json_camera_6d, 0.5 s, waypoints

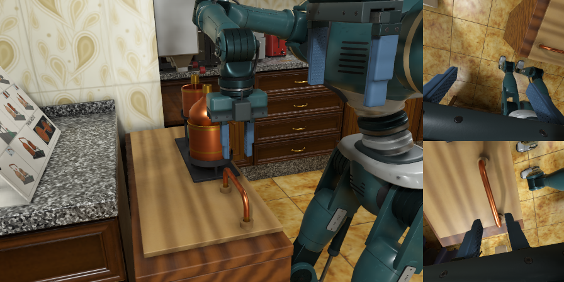R 52 20 715, 3 93 37, 98 -11 18, 36. L 159 -69 426, 4 93 36, -25 -34 91, 110. Base. Camera 435, -4 -93 -36
{"right": {"position": [0.052, 0.020, 0.715], "rotation": [-0.209, -0.353, 0.912, 0.977, -0.108, 0.182], "gripper": 0.036}, "left": {"position": [0.159, -0.069, 0.426], "rotation": [-0.967, 0.126, -0.220, -0.250, -0.343, 0.905], "gripper": 0.110}, "base": [0.000, 0.000, 0.000]}

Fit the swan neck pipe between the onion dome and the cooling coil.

{"right": {"position": [0.054, 0.092, 0.744], "rotation": [-0.246, -0.344, 0.906, 0.969, -0.118, 0.218], "gripper": 0.036}, "left": {"position": [0.159, -0.069, 0.426], "rotation": [-0.967, 0.126, -0.220, -0.250, -0.343, 0.905], "gripper": 0.110}, "base": [0.000, 0.000, 0.000]}
